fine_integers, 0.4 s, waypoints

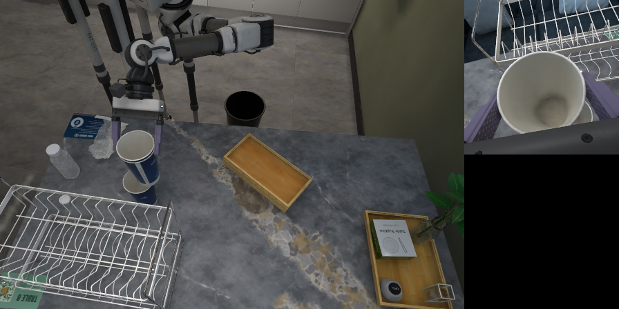R 557 -477 1078, 41 -64 -64, -84 -53 -1, 90. Base. Camera 978 -682 1704, -30 45 -84, 80 60 4
55695,-47727,107822,22183,-12289,10399,8983,0,0,0

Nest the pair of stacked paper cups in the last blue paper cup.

51773,-49127,107026,21767,-12728,10150,8843,-10,-1,1
